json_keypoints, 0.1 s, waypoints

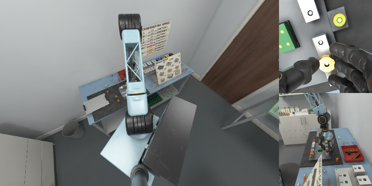R 451 -508 84, 0 0 -100, 64 -77 0, 23, tips 0 -22 176, 30 15 177, 0 25 179, -30 16 177. Base. Camera -25 141 967, 28 -50 -82, -87 -49 0
{"arm": {"points": [451.4, -508.3, 203.7, 437.3, -491.4, 83.7, 465.1, -524.9, 83.6], "thumb": [0.0, -22.0, 175.6], "index": [30.3, 14.8, 176.9], "middle": [0.0, 24.8, 179.0], "ring": [-30.3, 16.4, 176.9]}, "base": [0.0, 0.0, 0.000]}

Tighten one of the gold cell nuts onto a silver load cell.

{"arm": {"points": [451.6, -507.4, 203.4, 451.7, -493.3, 83.3, 451.9, -522.8, 83.5], "thumb": [0.0, -14.6, 173.0], "index": [30.3, 15.5, 177.0], "middle": [0.0, 17.1, 176.4], "ring": [-30.3, 16.6, 176.9]}, "base": [0.0, -0.1, -0.001]}
